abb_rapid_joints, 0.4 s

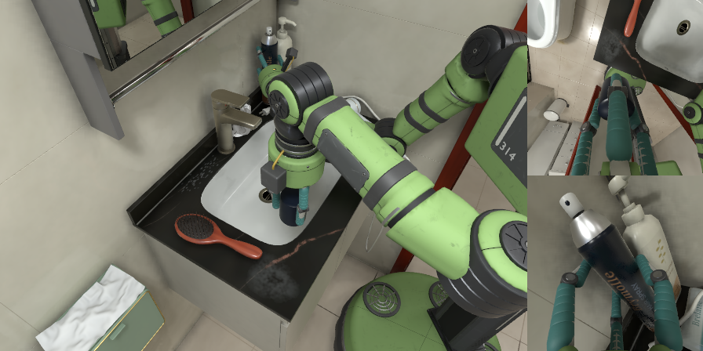R joints 17 13 29 82 101 61 74, 414 -670 167, -1 -100 0, -100 1 0, 70. L joints 98 1 -80 66 -86 102 -108, 504 -49 277, -1 0 -100, 10 -100 0, 45. Torso joints 763. Camera 629 317 791, -13 -65 -75, -98 22 -1
T_ROB_R: MoveAbsJ [17.3,13.2,29.3,82.2,100.6,60.5,74.0], vmax, fine, tool0;
T_ROB_R: g_MoveTo 69.5;
T_ROB_L: MoveAbsJ [97.9,0.7,-80.5,65.8,-86.4,102.1,-108.3], vmax, fine, tool0;
T_ROB_L: g_MoveTo 45.1;
Set_torso [762.5];

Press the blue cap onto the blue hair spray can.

T_ROB_R: MoveAbsJ [14.7,3.9,22.8,98.9,97.7,68.6,64.0], vmax, fine, tool0;
T_ROB_R: g_MoveTo 59.9;
T_ROB_L: MoveAbsJ [98.0,0.6,-80.4,65.7,-86.3,102.2,-108.2], vmax, fine, tool0;
T_ROB_L: g_MoveTo 36.9;
